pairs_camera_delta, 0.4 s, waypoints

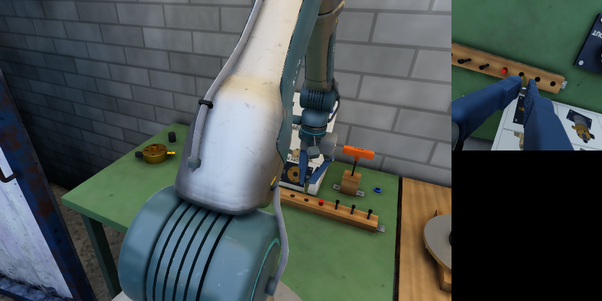R 224 79 828, 1 85 53, -89 -23 40, 10. Base. Camera 601, -2 -85 -52

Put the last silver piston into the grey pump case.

position x=-151 y=-31 z=-40 rotation rx=-0.2 ry=-0.1 rz=+0.1 grip=-10 | base forward=+0 left=+0 turn_left=+0.0
